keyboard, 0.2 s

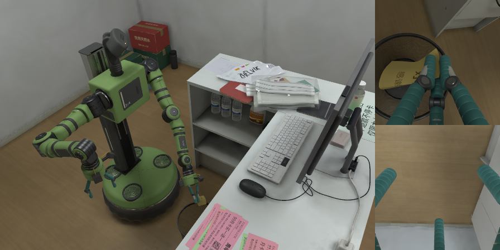R -434 985 757, 0 100 0, 100 0 -1, 102. L -48 1379 937, 25 62 -75, -36 -65 -66, 7. Camera 1858, -5 66 75, 100 7 0

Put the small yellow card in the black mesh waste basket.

R> f17 L> f16 x2
